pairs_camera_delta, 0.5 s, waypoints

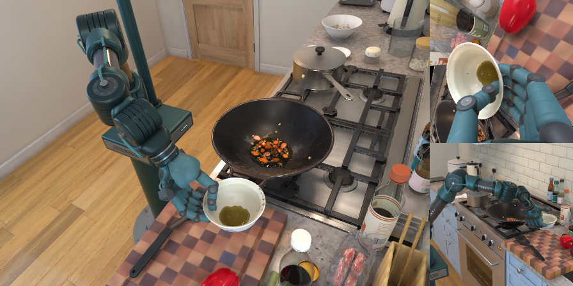R -16 145 718, 56 76 32, -82 47 32, 0, tips 0 -8 144, 35 2 144, 12 7 147, -12 7 146, -35 -2 144. Camera 1655, -10 -74 -66

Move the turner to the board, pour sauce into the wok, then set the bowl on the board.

position x=+2 y=+53 z=+35 rotation rx=-0.1 ry=+1.4 rz=+1.3 thumb thumb_x=+0 thumb_y=+22 thumb_z=-13 index index_x=+0 index_y=-3 index_z=-1 middle middle_x=+0 middle_y=-11 middle_z=-4 ring ring_x=+0 ring_y=-12 ring_z=-5 little little_x=+0 little_y=-5 little_z=-2
